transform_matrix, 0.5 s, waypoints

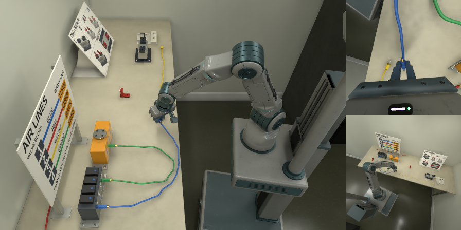R 527 -3 59, 22 -22 -95, 72 70 1, 14. Base. Camera 361 852 976, 8 -70 -71, -99 -15 4
matrix: -0.662 0.718 0.218 0.527 0.684 0.696 -0.217 -0.003 -0.307 0.006 -0.952 0.059; gripper: 0.014
base: 0.000 0.000 0.000

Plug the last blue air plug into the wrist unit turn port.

matrix: -0.941 0.141 0.308 0.606 0.137 0.990 -0.036 0.089 -0.310 0.008 -0.951 0.081; gripper: 0.000
